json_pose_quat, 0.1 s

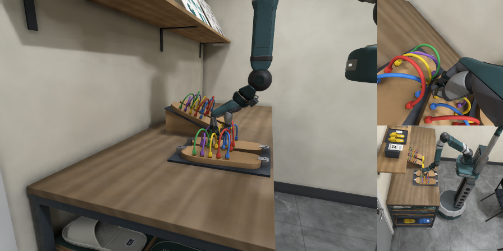R 505 88 72, 4 -1 -100, 98 19 4, 0, tips 15 43 124, 23 50 125, 6 50 125. Base. Camera 219 822 307, 48 -84 -25, -87 -50 1
{"arm": {"position": [0.505, 0.088, 0.072], "rotation": [0.019, 0.638, 0.770, 0.008], "gripper": 0.000, "thumb": [0.015, 0.043, 0.124], "index": [0.023, 0.050, 0.125], "middle": [0.006, 0.050, 0.125]}, "base": [0.000, 0.000, 0.000]}

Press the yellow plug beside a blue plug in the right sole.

{"arm": {"position": [0.505, 0.087, 0.072], "thumb": [0.015, 0.045, 0.123], "index": [0.023, 0.049, 0.124], "middle": [0.006, 0.049, 0.124]}}
